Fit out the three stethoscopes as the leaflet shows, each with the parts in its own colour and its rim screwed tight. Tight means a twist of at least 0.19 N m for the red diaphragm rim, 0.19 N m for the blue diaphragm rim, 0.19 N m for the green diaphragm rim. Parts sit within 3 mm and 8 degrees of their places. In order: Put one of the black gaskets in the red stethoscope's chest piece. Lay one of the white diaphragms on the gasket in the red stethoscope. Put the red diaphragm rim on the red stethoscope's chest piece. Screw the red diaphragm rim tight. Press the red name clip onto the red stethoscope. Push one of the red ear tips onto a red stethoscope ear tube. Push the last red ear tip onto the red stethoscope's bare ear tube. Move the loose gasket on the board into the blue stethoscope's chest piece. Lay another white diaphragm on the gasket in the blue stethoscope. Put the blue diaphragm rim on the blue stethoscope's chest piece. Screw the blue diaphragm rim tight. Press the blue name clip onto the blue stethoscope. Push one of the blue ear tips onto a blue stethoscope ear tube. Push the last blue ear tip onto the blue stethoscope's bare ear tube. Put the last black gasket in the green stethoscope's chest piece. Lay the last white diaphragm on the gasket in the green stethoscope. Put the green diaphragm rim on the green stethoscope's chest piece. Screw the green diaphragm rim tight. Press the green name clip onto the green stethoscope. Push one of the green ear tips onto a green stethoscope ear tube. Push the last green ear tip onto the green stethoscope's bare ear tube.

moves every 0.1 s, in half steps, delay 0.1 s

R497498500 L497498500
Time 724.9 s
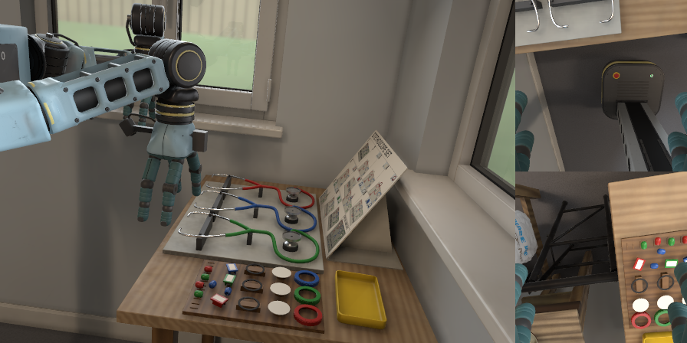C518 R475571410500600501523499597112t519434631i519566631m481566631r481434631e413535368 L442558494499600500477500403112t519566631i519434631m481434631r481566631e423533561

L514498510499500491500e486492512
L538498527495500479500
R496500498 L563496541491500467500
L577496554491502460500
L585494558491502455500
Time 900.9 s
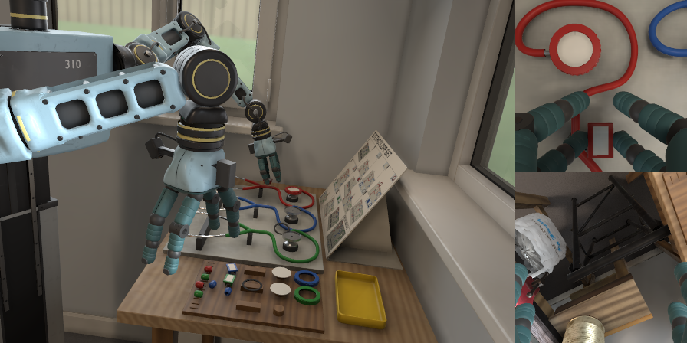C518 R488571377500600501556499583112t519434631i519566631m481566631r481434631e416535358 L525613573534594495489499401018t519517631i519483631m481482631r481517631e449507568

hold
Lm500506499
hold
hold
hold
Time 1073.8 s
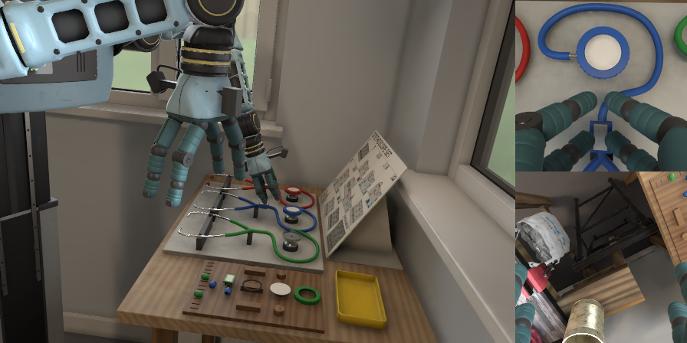C518 R489548376500600501556499583112t519434631i519566631m481566631r481434631e416513358 L522615536540591496490500400004t519510631i519489631m481488631r481510631e470495560

Lt500495498i500506497m500505498r500494497
L497502500t500499500i500501500m500502500r500499500
L496506498t500501500
L497510500i500498501m500500501
L497510500t500501500
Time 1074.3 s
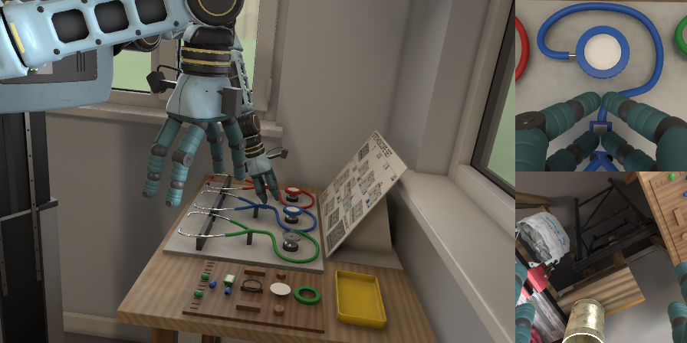C518 R489548376500600501556499583112t519434631i519566631m481566631r481434631e416513358 L522616536540592496490500400001t519509631i519492631m481491630r481508630e471496560

L497508500
L497510500m500500501r500501501
L497512500
Lr500502501
hold
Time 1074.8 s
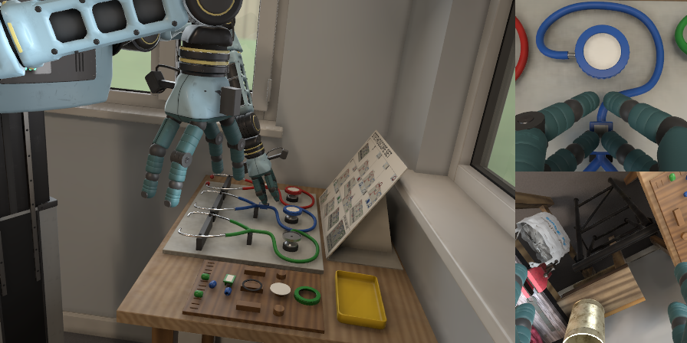C518 R488548376500600501556499583112t519434631i519566631m481566631r481434631e416513358 L522616536540591496490500400002t519509631i519491631m481491631r481508630e471497560

hold
L497506500
L496500501r500503501
L496496501
L497492502m500499501r500503501
L497492500r500502501
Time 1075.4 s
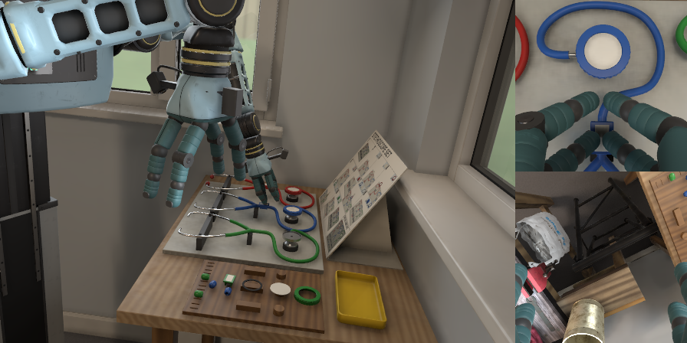C518 R489548377500600501556499583112t519434631i519566631m481566631r481434631e416514358 L522616536540592496490500400002t519509631i519491631m481492631r481509631e471496560

L497492500r500501501
Lr500499500
hold
hold
hold
Lt500512500i500488500m500488500r500511500
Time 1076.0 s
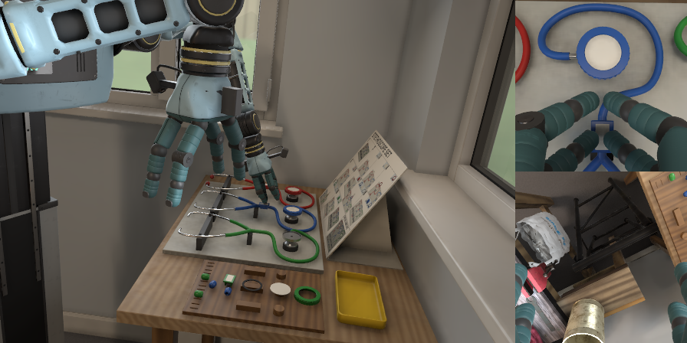C518 R489548376500600501556499583112t519434631i519566631m481566631r481434631e416513358 L522615536540592496490500400002t519509631i519491631m481491632r481510631e470495560

L497500500t500513500i500487500m500487500r500513500
hold
Lt500505500
hold
hold
